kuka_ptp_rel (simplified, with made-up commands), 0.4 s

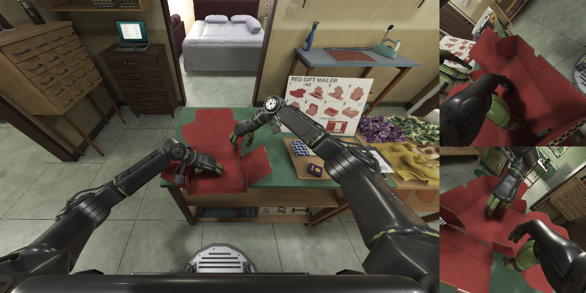R joints 65 26 -61 64 95 -77 -64, 552 -101 896, 0 0 -100, -5 100 0, 40, tips 15 18 125, 24 72 126, 6 73 126, -10 40 66, -22 39 60. L joints 38 30 -52 98 67 -66 -42, 441 51 816, 12 0 -99, -6 100 -1, 81, tips 14 1 124, 22 -97 125, 6 -94 125, -10 -41 65, -21 -39 58. Torso joints 434. Base. Head 0 49. Camera 100 -1 1400, 66 0 -75, 0 -100 0

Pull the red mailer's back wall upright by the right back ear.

R: PTP_REL {A1 -2.17, A2 -1.05, A3 -0.08, A4 -2.60, A5 -0.83, A6 1.72, A7 -2.87}
R: GRIP(26.9)
R: SET_thumb({thumb_x 0.1, thumb_y 5.6, thumb_z -2.2})
R: SET_index({index_x -0.3, index_y -4.8, index_z -1.4})
R: SET_middle({middle_x 0.0, middle_y -3.5, middle_z -1.5})
R: SET_ring({ring_x 0.1, ring_y -0.1, ring_z -1.2})
R: SET_little({little_x 0.9, little_y 0.3, little_z -1.2})
L: GRIP(78.9)
